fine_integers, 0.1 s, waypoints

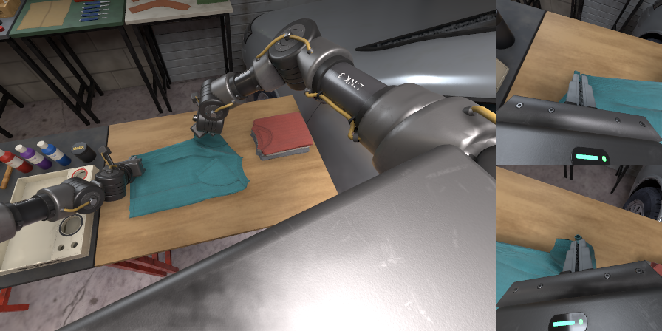R 676 -115 106, 63 -2 -78, 25 -94 22, 3. L 677 173 56, 77 -17 -61, -21 -98 0, 3. Base. Head -25 60. Camera 111 -28 754, 45 -21 -87, -42 -91 0
67614,-11532,10621,28075,4761,9836,311,67714,17321,5587,27194,-2942,13391,321,0,0,0,-4378,10469

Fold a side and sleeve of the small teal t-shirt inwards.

67558,-11642,10665,27985,4743,9941,2,67709,17354,5595,27130,-2951,13496,0,0,0,0,-4291,10387
